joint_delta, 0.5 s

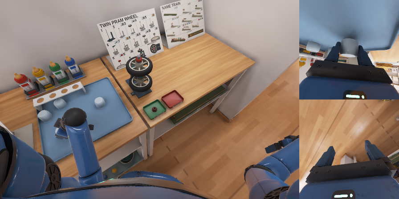R joints 56 27 78 0 -105 -56, 367 -642 710, 0 0 -100, 0 100 0, 94. L joints 24 -11 139 -37 -105 48, 298 457 826, 0 64 -77, -100 0 0, 52. Torso joints 532. Base. Head 7 55. Camera 102 9 1447, 57 7 -82, 12 -99 0

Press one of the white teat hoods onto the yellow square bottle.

L532646466491424408490 B500500500
